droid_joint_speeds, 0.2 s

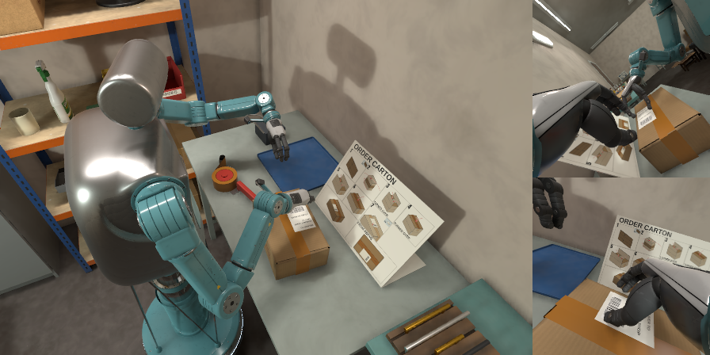R joints 13 17 -27 122 7 -70 52, 469 -87 929, 19 44 -88, 98 -15 13, 52, tips 14 12 125, 21 79 125, 4 78 125. L joints 53 30 -42 79 112 -73 -67, 487 72 1011, -8 -52 -85, 4 85 -52, 43, tips 15 -18 124, 21 -76 125, 4 -76 125. Torso joints 349. Base. Camera 69 -745 1795, 29 66 -70, 91 -42 -2

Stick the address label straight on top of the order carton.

[-0.37, 0.55, 0.49, 0.60, 0.52, -0.08, -0.05, 0.45, 0.002, 0.006, 0.001, 0.000, 0.000, 0.000, 0.000, 0.000, 0.000, -0.11, 0.26, 0.14, 0.21, 0.12, -0.10, 0.01, 0.24, 0.000, 0.048, 0.001, 0.000, -0.050, 0.001, 0.000, -0.049, 0.001, 0.000, 0.000, 0.000, 0.00]
